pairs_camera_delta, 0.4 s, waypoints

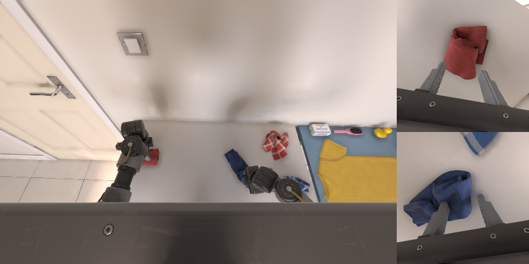R 231 227 825, -4 26 96, 16 95 -25, 52. L -243 96 836, 0 50 87, -17 -85 49, 60. Base. Head 0 60. Camera 1619, 0 -50 -87

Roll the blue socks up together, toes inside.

R: position x=+0 y=+3 z=+5 | L: position x=+0 y=+0 z=+0 | base forward=+0 left=+0 turn_left=+0.0
